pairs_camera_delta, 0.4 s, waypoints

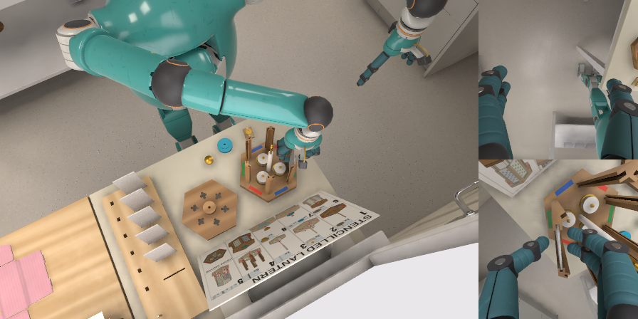R 152 -12 949, -4 36 93, -100 -7 -2, 23, tips 0 -21 145, 12 20 147, -12 20 147. L 385 -238 916, 3 36 93, -88 45 -14, 126, tips 0 75 145, 12 -74 147, -12 -74 147. Base. Camera 1885, -3 -36 -93

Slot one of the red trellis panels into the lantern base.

R: position x=-1 y=-4 z=-16 rotation rx=+0.0 ry=+0.1 rz=+0.2 grip=+1 thumb thumb_x=+0 thumb_y=+0 thumb_z=+0 index index_x=+0 index_y=+0 index_z=+0 middle middle_x=+0 middle_y=+0 middle_z=+0 | L: position x=+0 y=+0 z=+0 | base forward=+0 left=+0 turn_left=+0.0
